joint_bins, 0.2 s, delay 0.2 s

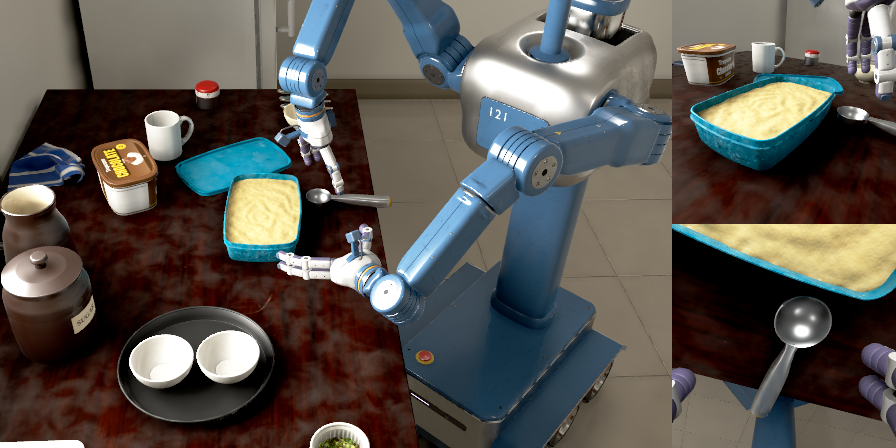R joints 160 22 115 -20 -57 119, 422 -285 105, -20 9 -98, -38 -93 -1, 110, tips 0 -68 146, 12 59 147, -12 58 147. L joints 105 -15 54 85 -87 -40, 594 -135 93, -26 -95 -16, -96 26 0, 126, tips 0 92 134, 12 -90 135, -12 -90 136. Torso joints 556. Camera 1458 616 1020, -61 -51 -61, -66 75 3

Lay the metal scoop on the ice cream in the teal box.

135 140 135 123 127 153 158 128 133 128 128 122 128 128 123 128 128 128 128 128 128 128 255 128 128 128 128 128 128 128 128 128 128
